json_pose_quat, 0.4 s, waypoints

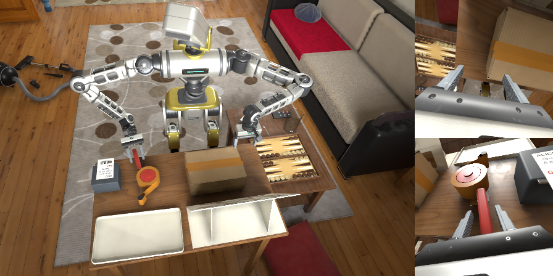R 275 -309 35, 82 20 -53, 24 -97 0, 50. L 339 217 172, 0 0 -100, 7 -100 0, 88. Base. Camera 1159 -113 1215, -64 11 -76, 13 99 4
{"right": {"position": [0.275, -0.309, 0.035], "rotation": [0.059, -0.869, -0.105, -0.481], "gripper": 0.050}, "left": {"position": [0.339, 0.217, 0.172], "rotation": [0.002, 0.999, 0.033, -0.001], "gripper": 0.088}, "base": [0.000, 0.000, 0.000]}

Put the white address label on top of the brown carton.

{"right": {"position": [0.249, -0.375, 0.100], "rotation": [-0.024, -0.842, -0.235, -0.485], "gripper": 0.037}}
